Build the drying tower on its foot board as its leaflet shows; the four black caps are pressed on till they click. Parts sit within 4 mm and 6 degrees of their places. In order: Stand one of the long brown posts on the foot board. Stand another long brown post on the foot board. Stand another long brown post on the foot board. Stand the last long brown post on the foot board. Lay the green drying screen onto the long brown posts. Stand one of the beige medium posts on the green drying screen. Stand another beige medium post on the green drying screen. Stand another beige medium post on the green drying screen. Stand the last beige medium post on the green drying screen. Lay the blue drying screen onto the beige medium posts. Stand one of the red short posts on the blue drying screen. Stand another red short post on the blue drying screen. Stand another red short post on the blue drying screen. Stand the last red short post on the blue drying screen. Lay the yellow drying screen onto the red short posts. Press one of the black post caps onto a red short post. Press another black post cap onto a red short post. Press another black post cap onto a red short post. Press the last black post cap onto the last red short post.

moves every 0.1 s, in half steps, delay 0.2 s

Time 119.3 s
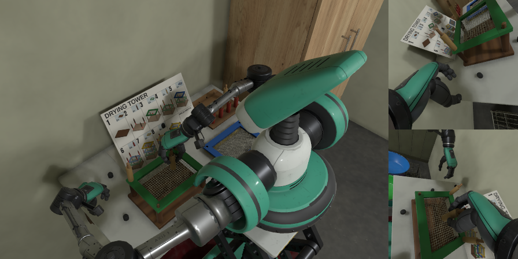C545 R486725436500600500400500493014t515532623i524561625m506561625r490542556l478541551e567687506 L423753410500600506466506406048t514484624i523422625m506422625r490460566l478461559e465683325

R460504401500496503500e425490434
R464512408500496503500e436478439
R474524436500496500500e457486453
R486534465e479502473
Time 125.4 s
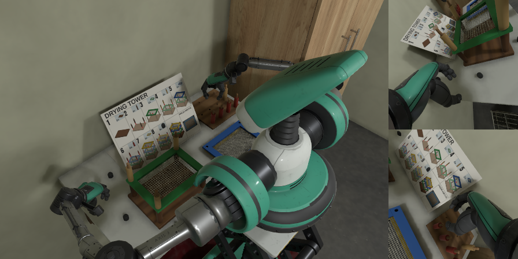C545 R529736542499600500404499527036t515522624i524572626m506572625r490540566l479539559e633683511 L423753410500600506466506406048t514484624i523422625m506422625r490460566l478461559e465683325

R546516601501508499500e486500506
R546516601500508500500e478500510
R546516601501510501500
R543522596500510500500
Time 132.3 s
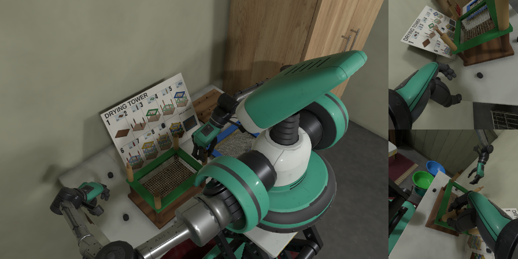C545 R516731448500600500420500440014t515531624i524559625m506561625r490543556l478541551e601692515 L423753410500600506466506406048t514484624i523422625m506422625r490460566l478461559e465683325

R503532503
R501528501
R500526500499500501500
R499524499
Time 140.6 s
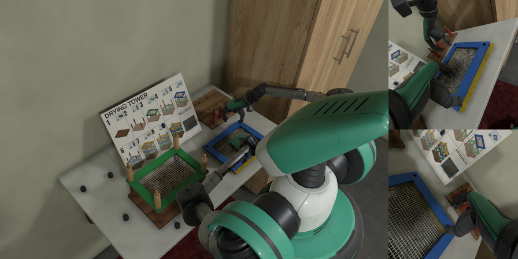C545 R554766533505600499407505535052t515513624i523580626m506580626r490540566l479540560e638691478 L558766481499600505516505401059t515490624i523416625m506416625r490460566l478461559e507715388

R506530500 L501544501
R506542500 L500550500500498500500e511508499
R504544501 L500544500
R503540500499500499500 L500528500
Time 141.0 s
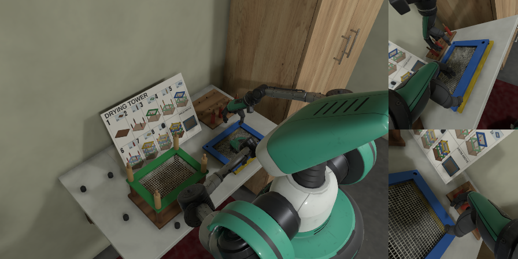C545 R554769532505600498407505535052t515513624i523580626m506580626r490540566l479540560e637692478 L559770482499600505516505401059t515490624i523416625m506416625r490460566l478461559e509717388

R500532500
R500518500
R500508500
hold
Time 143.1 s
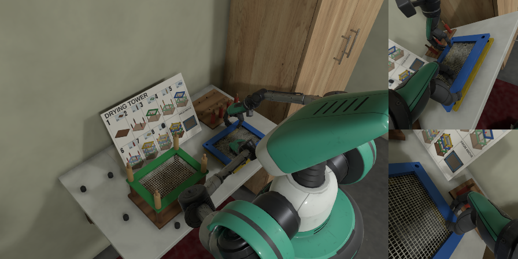C545 R555774533505600498407506536029t517523624i523570626m506563624r490540560l479540555e636694478 L558772482499600505517506402031t518479624i523428625m506437623r490460560l479461554e509717388

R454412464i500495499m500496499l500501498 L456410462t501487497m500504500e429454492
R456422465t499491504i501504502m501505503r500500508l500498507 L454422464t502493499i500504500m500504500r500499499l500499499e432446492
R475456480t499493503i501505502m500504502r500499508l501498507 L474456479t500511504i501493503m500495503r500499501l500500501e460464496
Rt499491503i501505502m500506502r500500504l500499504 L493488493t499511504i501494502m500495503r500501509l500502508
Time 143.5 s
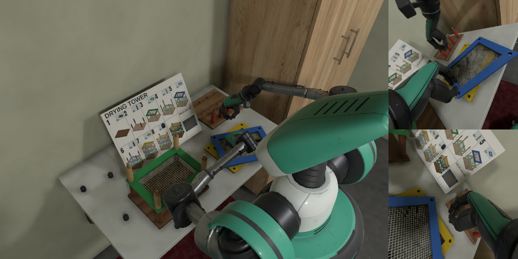C545 R548756527505600498406505535000t517542620i523556623m506556622r490541557l478541552e639689478 L552755476499600506517506402006t515462621i523441623m506442622r490459557l479460552e498712385

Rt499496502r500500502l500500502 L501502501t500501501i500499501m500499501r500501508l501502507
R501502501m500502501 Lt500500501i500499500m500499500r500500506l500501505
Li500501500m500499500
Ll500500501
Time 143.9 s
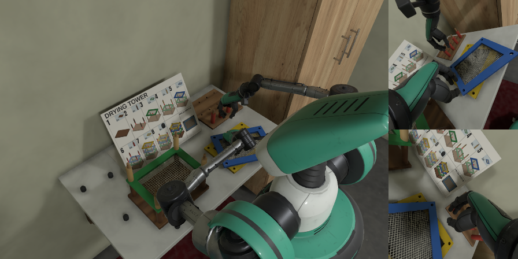C545 R545751525505600498407506535016t515532624i524562625m506562625r490540565l479539559e638687478 L549749473499600506517506402014t515467624i523438625m506439625r490460565l479461558e493708385

R501502499500502500500t500497500i500504500m500503500 L501504501t500505500i500496500m500495500
R510506501500508500500t500491500i500509500m500509500 L506514508500496500500t500510500i500490501m500490501
R520510502500516500500t500486500i500514500m500514500 L512528514500492500500t500514500i500486501m500486501
R530514503500526500500i500511500 L518540522500488500500i500490500m500490500
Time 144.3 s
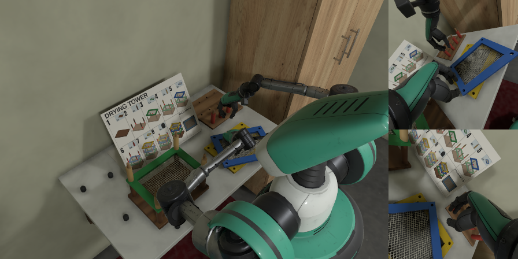C545 R545750524505600498407506535018t515531625i524563625m506563625r490540566l479539560e639687478 L549749473499600506517506402018t515470625i523437625m506436625r491459566l479461560e493707385

R536516503500532500500 L521548524500488500500
R538516502500536500500 L520552523500488500500
R540518504500538500500 L515552519500490500500
R541518505500538500500 L510546512500494500500
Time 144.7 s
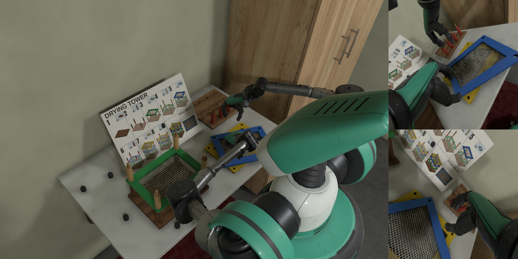C545 R551752525505600497414505551044t515518625i524577625m506577625r490540566l479539560e643686476 L552757478499600505524505403045t515483625i523423625m506423625r490459566l479461560e500710388

R540518504500538500500 L504536504501496501500
R541518502500538500500 L500520500
R543518504500538500500
R541518505499538499500 L500500500501500499500
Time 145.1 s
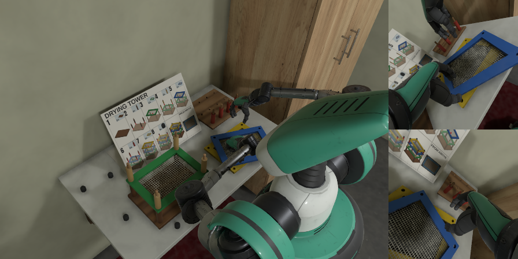C545 R559756526504600497431505572045t515517625i524577625m506577625r490540566l479539560e648685474 L554766481498600504529505404046t515483625i523423625m506423625r490459566l479461560e506713389

R540520504499538499500
R538524502500536500500
R536530503500532500500
R527536503500524500500
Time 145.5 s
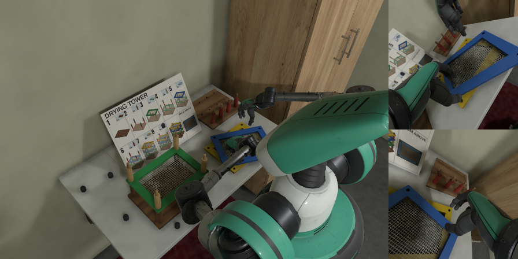C545 R569760528502600495456505590045t515517625i524577625m506577625r490540566l479539560e651684472 L554766481499600505529505405046t515483625i523423625m506423625r490459566l479461560e506714389

R517536502499516499500
R507522501
hold
hold
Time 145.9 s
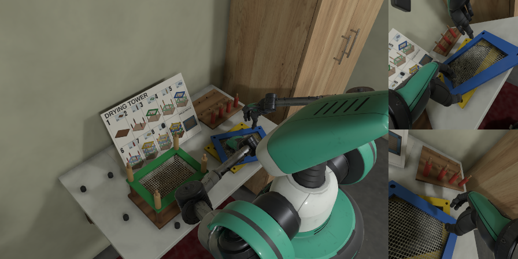C545 R574765529501600495470505595045t515517625i524577625m506577625r490540566l479539560e652685472 L554766481499600505529505405046t515483625i523423625m506423625r490459566l479461560e506714389

hold
hold
hold
L503504500
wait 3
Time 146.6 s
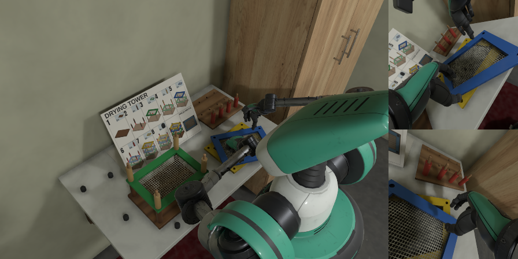C545 R574766529502600495471505596045t515517625i524577625m506577625r490540566l479539560e651685472 L554766481499600505529505405046t515483625i523423625m506423625r490459566l479461560e506714389

R503516500 L501522501e503498503
R504530498 L501542501e507504501
R504542498 L501550501
R503542500 L503544500e512518492
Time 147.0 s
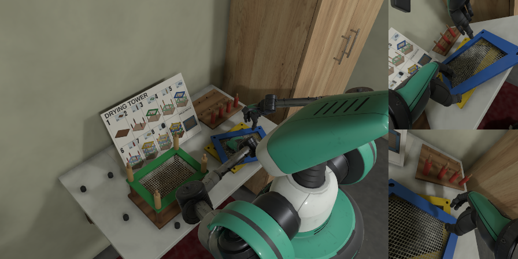C545 R574767529502600495471505596045t515517625i524577625m506577625r490540566l479539560e651685472 L555768481499600505529505405046t515483625i523423625m506423625r490459566l479461560e507714389

R503538500 L501528499500502500500e510514492
R501530499 Le504506496
R500518500
hold
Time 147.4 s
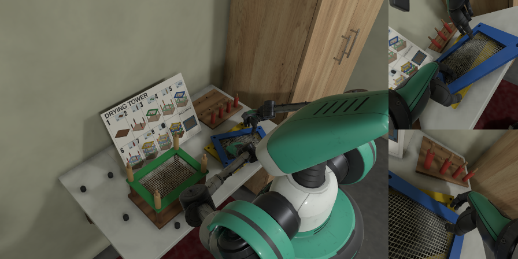C545 R575776528502600495471506595045t515517625i524577625m506577625r490540566l479539560e650688473 L555776481499600505528505404046t515484625i523423625m506423625r490459566l479461560e509717388

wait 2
R500504500t500508499i500495500m500495500 L500504500t500493500i500506500m500505500
R500506500t500514499i500489500m500489500 L500506500t500487500i500511500m500511500
Rt500513500i500488500m500488500 Lt500486500i500512500m500512500
Rt501501500i499500500m501500500 Lt500497499i500501500m500501500
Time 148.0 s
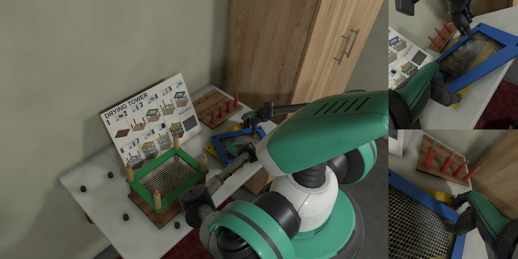C545 R575777528502600495471505595042t515519625i524576625m506576625r490540566l479539560e649689473 L555776481499600505528505404044t515483625i523424625m506424625r490459566l479461560e509717388

Rt501506498i499499499m500499498r500500499l500500499 Lt500494498i500502499m500501499r500500499l500500499
Rt502513496i499495498m500495497r500500497l501500497 Lt501487496i499505498m500504498r500500497l501500497
Rt502517495i499492498m499493497 L499506501t502482495i499508498m500507497
R500504500t502515496r500500497l501501497 L499504501r499500497l501499497
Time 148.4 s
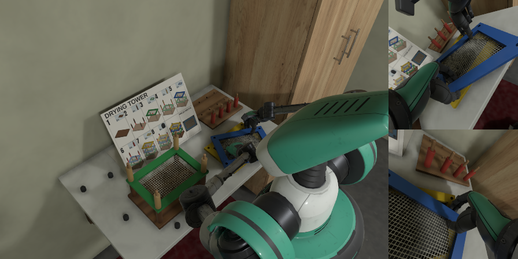C545 R575777528502600495471505595029t515526624i523570625m507570625r490540566l479539559e649689473 L555776481499600505528505404029t515475624i524432625m506431625r491459566l479461560e510717388

R500494500t502516496i499492498m500492498r500500497l501500497 L499494501t502483496i499509498m499507498r499500497l501499497
R500484500l500500498 L499484501r500500497
R499476501t501515496r500500497l500500498 L501476501r500500497l500500498
R500474500l500500498 L500474500r500499497l500500498
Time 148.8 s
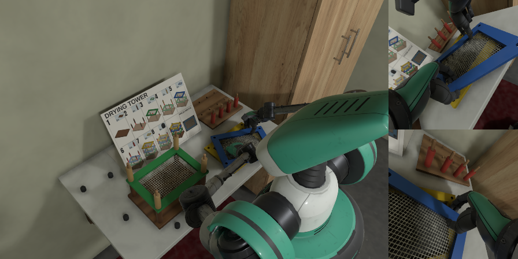C545 R575777528502600495471506595026t515528624i523569625m506569624r491540562l479539555e649688473 L555776481499600505528505404025t515473624i523433625m506432624r490459562l479460556e509717388

R501474499r499501497l500501498 L500474500
R499478499 L500478500r500499498l500499498
R499486499 L500488500
R500496500r500501499l500501499 L500496500
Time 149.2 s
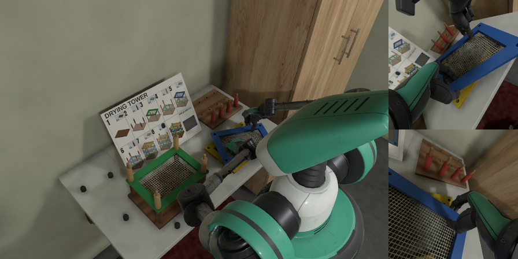C545 R575772528502600495471505596025t515528624i523569625m507569625r490540558l479540553e651686472 L555770481499600505528505404025t515473624i523433625m506432625r490459558l479460553e508716388

Lr500499499l500499499
hold
R499498499r500501499l500501499 L500498500
R497482497 L499482499500498500500
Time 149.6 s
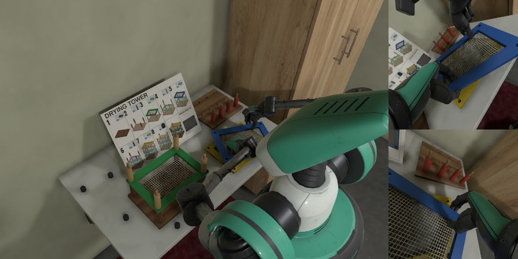C545 R575770528502600495471505596025t515528624i523569625m507569625r490541557l478541552e651686472 L555769481499600505528505404025t515473624i523433625m506432625r490458557l478459551e507715388

R491464495 L494464495
R478446485500496500500 L484446485500496500500e469480501
R465434479500494500500 L473434476500494500500
R452424473500492500500 L463424469500492500500e447462495
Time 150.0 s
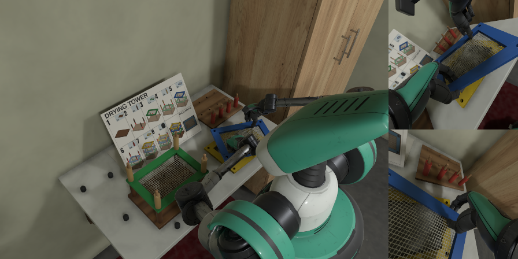C545 R574765528502600495471505595025t515529624i523569625m507569625r490542556l478542551e652684472 L554763480499600505529505404025t515473624i523433625m506432625r490458556l478459551e506714388

R445420469500492500500 L457420464500492500500e442450496
R442418466500492500500 L456416462500492500500e444452493
R443418464499492499500 L456418462497492500500e451464488
R442418466499490499500 L456416462497492500500e458468486
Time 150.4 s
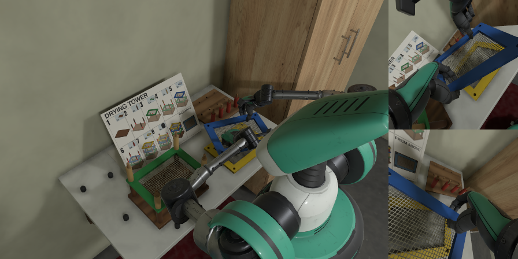C545 R564748522502600496466505594025t515529624i523569625m507569625r490542556l478542551e651682472 L547747473498600506534506406025t514473624i523433625m506433625r490458556l478459551e496708387

R440418465500490500500e468492520 L456416462500490500500e462468485
R437422465500490500500 L453420460500490500500
R433428461500490500500 L450426457499490501500
R426442457499488499500 L443440453499488501500
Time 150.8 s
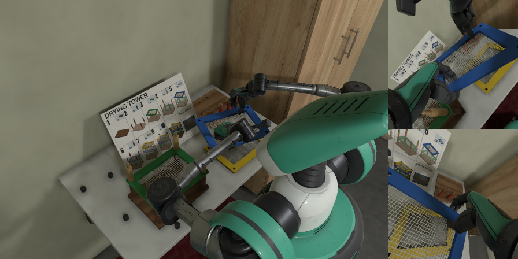C545 R553733515502600496461505592025t515529624i523569625m507569625r490542556l478542551e646682475 L539732466498600505539505408025t514473624i523433625m506433625r490458556l478459551e487702383

R418454453500488500500 L437454448500488500500
R411472449500488500500 L432470444499488499500
R408484446500486500500e418504522 L431484442497486500500e455490448
R407494445500486500500e416502518 L431492442499486501500
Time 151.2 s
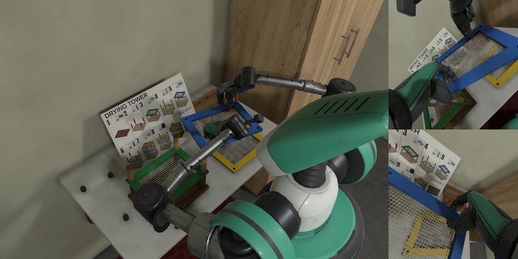C545 R536719505503600496453505588025t515529624i523569625m507569625r490542556l478542551e634683480 L526718454498600505547506412025t514473624i523433625m506433625r490458556l478459551e479698376

R408496446500486500500e413502513 L431496442500486500500
R407498445499486501500e410502507 L429498441500486500500
R408500443499486501500 L429498441499486499500
R407498445500486500500 L429498441497486500500
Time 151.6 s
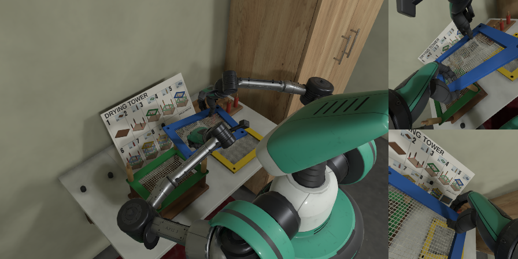C545 R517717493504600496444505583025t515529624i523569625m507569625r490542556l478542551e616684483 L513716442497600505555505417025t514473624i523433625m506433625r490458556l478459551e470697363

R407498445500486500500 L429498444499486501500
R405500444500488500500 L429500444499486501500
R408500443500488503500e413492480 L432500444500486500500
R415504447500488503500e424490477 L437504448500486500500
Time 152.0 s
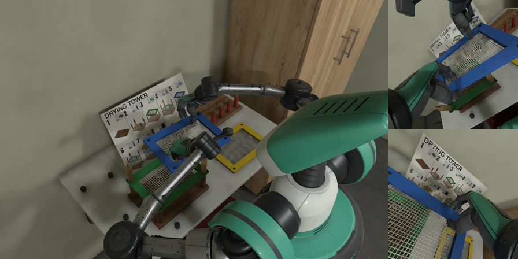C545 R498716480505600496436506577025t515529624i523569625m507569625r490542556l478542551e597685482 L498715429497600504563505423025t514473624i523433625m506433625r490458556l478459551e465697346

R429514457500488503500 L446512456500488500500
R450526471 L463526469
R475538486500496500500 L479538484500496500500
R490528496 L493526496
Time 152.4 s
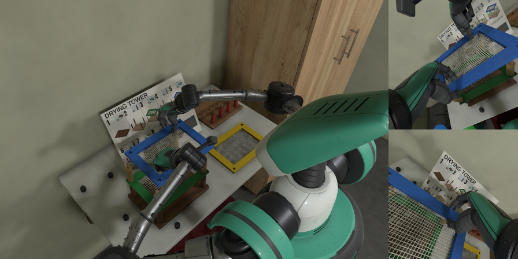C545 R483717470504600496431506572025t515529624i523569625m507569625r490542556l478542551e581684476 L488716419497600504569505428025t514473624i523433625m506433625r490458556l478459551e463695329

R499512501 L500510500
R501502501
L501502499
R500504500 L500504500
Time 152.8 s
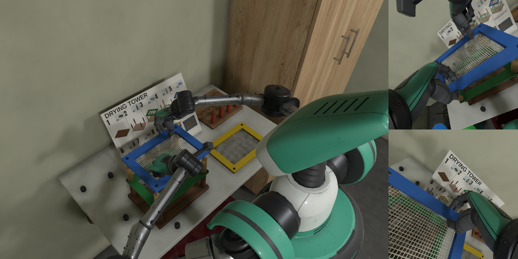C545 R480722468505600496429506571025t515529624i523569625m507569625r490542556l478542551e578686474 L485720417497600504570505429025t515473624i523433625m506433625r490458556l478459551e464696324

R500514500 L499514499499500501500
R500524500499502501500 L500522500
R501526501 L500526500
R501524501 L500524500
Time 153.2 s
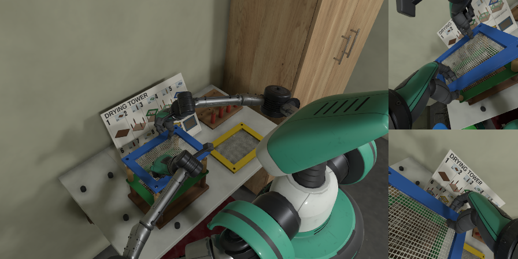C545 R480723468504600496429506571025t515528624i523569625m507569625r490542556l478542551e578687474 L485721417496600503570505429025t515473624i523433625m506433625r490458556l478459551e464696324

R500524500 L500524500
R500524500 L501522499
R500524500 L500522497
R500522500 L499522499
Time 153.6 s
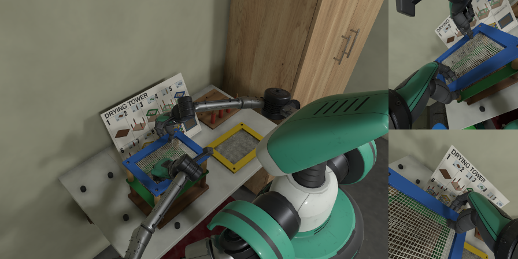C545 R480728468504600496430506571025t515528624i523569625m507569625r490542556l478542551e578689474 L485727417496600503570505429025t515473624i523433625m506433625r490458556l478459551e465698323

R501514501t500515495i500492498m499492497r500501500
L501506499
hold
hold
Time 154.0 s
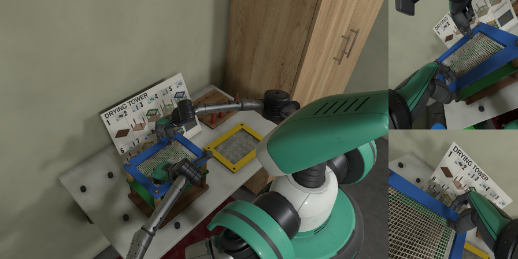C545 R480731468504600496430506571025t515528624i524569625m506568625r490543556l478542551e579691474 L485730417496600503570505429025t515473624i523433625m506432625r490458556l478459551e465699322

Rt500512497i499494499m500494498 L500502500t501487496i499506498m500506498
Rt500504500i500498500m500498500 Lt500496499i500502499m500502499
Rt500499500i500501500m500501500 Lt500501500i500499500m500499500
Rt500499500i500501500m500501500 Lt500501500i500499500m500499500
Rt500498500i500502500m500502500 Lt500502500i500498500m500498500
Rt500498500i500503500m500503500 Lt500502500i500498500m500498500
Rt500493500i500506500m500506500r500499501l500499501 Lt500506500i500495500m500495500r500501501l500501501
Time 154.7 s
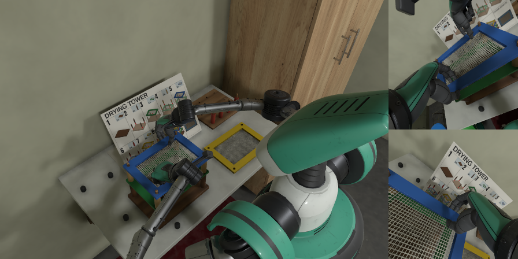C545 R480731468504600496430506571029t515526624i524570625m506570625r490543556l478542551e579691474 L485730417496600503570505429029t514475624i523431625m506431625r490458556l478459551e465699322

Rt500489500r500498504 Lt500508500i500493500m500493500r500501504l501503503
Rt500488500i500504500m500504500l501498505 Ll501502505
Rt500490500r500499507l501499503 Lr500501507
Rl501499506 Lt501502500l500500502
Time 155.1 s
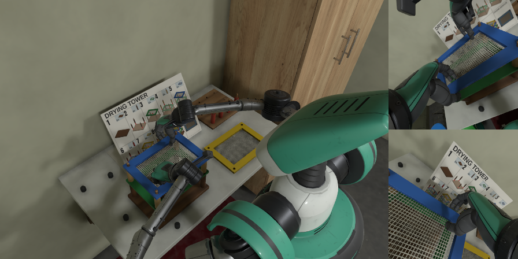C545 R480732468504600496430506571042t515519624i524576625m506576625r490541559l478541552e579691474 L485730417496600503570505429042t514481624i524424625m506424625r490459559l479461553e465699322

Rr500500504 Lr500501504l500500502
Rt500503501r500500502l500499504
Rt500504500 Ll500500502
Rt500505500 Ll500500502
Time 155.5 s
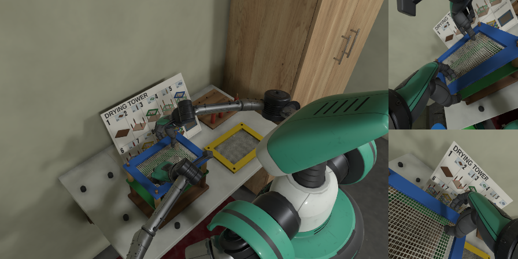C545 R480732468504600496430506571051t515511624i524577625m506577625r490541565l479539558e579691474 L485730417496600503570505429046t515484624i524423625m506423625r490460565l479461557e465699322

Rt500504500
hold
R500500500t500503500i500498500m500498500 L500500500
R500484500t500505500i500496500m500496500 L497482500500502500500
R503464503i500496500 L493464499500504500500e490474499
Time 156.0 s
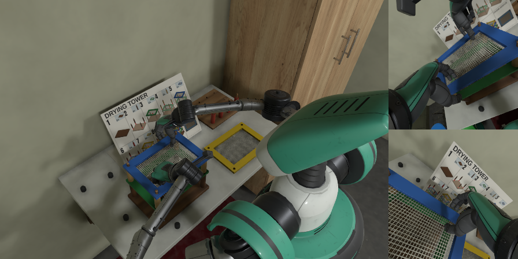C545 R480732468504600496430506571046t515516624i524577625m506577625r490540566l479539560e579691474 L485730417496600503570505429046t515484624i524423625m506423625r490460565l479461559e465699322

R515452516501496501500t500504500i500499500m500499500e515470513 L476456494500514500500
R529456537501494501500t500501500i500499500m500499500 L456460489499524499500
R544480559501490501500t500503500i500498500m500498500 L440478486497532500500
R554512574500488500500t500510498i499495499m500495499r500500498l500501498 L436496485497536500500
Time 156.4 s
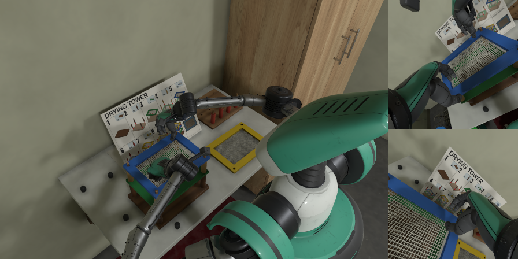C545 R481725470503600496429505571038t515521624i524573625m506573625r490540566l479539560e580688475 L483724416496600503567505426046t515484624i524423625m506423625r490460565l479461559e464695320

R561532582500488500500t500501500i499500500m500500501r500500501l501500500 L433510485499536499500
R561534585500488503500t500497501i500501501 L431516486499536499500
R559534584500488503500m500502501l500500501e573502512 L431522486499536499500
R561532582501488501500 L431524483499536499500
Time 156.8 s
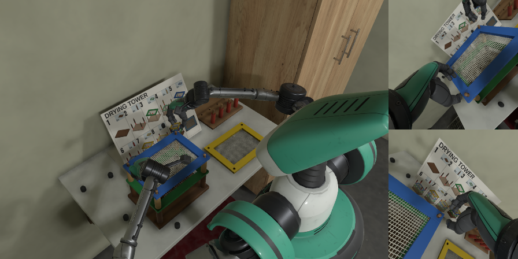C545 R492726487503600497423504564031t515526624i523571625m506571625r490540565l479539559e593688480 L468722412498600502544503410046t515484624i524423625m506423625r490460565l479461559e467688307

R561530582501488501500 L431528483499536499500
R561532582501488501500 L431530483500536500500
R559532584503488503500 L431532483497536500500
R561532585503490503500 L433530485497536500500
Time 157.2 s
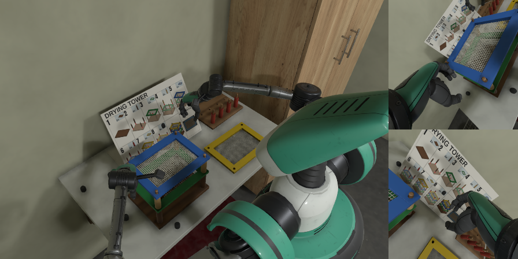C545 R503732502502600498418503558035t515522625i524572626m506572626r490540566l479539560e607690483 L456726409499600501522502403046t515484624i524423625m506423625r490460565l479461559e469686300

R561532585501490501500 L437530486497534500500
R559530584501488501500 L441528487499532501500
R561532582501488501500e520498499 L451522488499526501500
R559532581503488503500e511498499 L464516492500520500500
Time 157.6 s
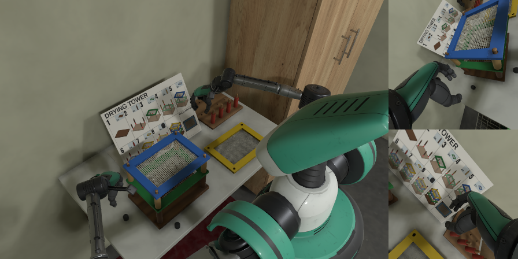C545 R514738520501600499414502551035t515522625i524572626m506572626r490540566l479539560e616691482 L442732405500600500497500400046t515484624i524423625m506423625r490460565l479461559e468688303

R555536577503490503500 L481510497
R547542567501490501500 L494504497499504501500
R532548542 L501504499
R515544522501496501500 L500502500500500500500
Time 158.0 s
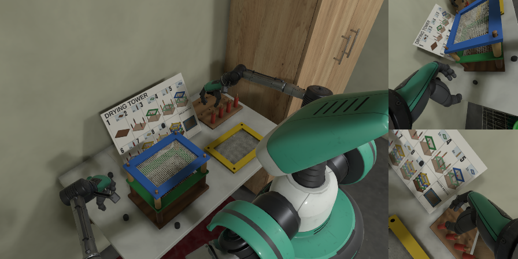C545 R527746539500600500409500542035t515522625i524572626m506572626r490540566l479539560e618692482 L434735403500600501483501402046t515484624i524423625m506423625r490460565l479461559e467690306

R505528507
hold
hold
hold
